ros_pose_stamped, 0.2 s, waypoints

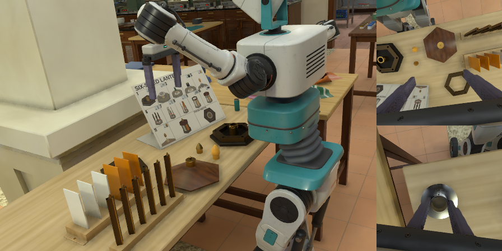R 304 -396 838, 0 0 -100, 26 97 0, 46. L 380 223 1140, 0 0 -100, 0 100 0, 128. Base. Camera -447 1132 1502, 59 -71 -38, -80 -59 -11
right_pose: {position: {x: 0.3043, y: -0.3960, z: 0.8380}, orientation: {x: -0.131, y: -0.991, z: 0.000, w: 0.001}}
right_gripper: {position: 0.0457}
left_pose: {position: {x: 0.3799, y: 0.2232, z: 1.1402}, orientation: {x: 0.000, y: 1.000, z: 0.000, w: 0.000}}
left_gripper: {position: 0.1280}
base: {forward: 0.0000, left: 0.0000, turn_left: 0.000}

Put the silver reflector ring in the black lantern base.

right_pose: {position: {x: 0.3043, y: -0.3957, z: 0.8382}, orientation: {x: -0.130, y: -0.991, z: 0.000, w: 0.001}}
right_gripper: {position: 0.0361}
